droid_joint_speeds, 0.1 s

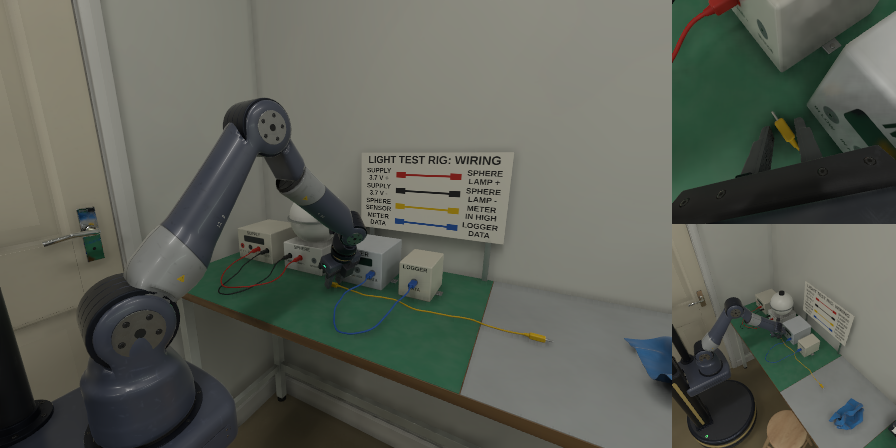R joints 14 46 83 41 48 -112, 597 -19 18, 29 43 -86, 92 -36 13, 30. Torso joints 433. Base. Camera -133 -486 412, 82 51 -24, 53 -85 -2

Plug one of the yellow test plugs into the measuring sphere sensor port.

[0.00, 0.00, 0.00, 0.00, 0.00, 0.00, 0.73, 0.000, 0.000, 0.000, 0.00]
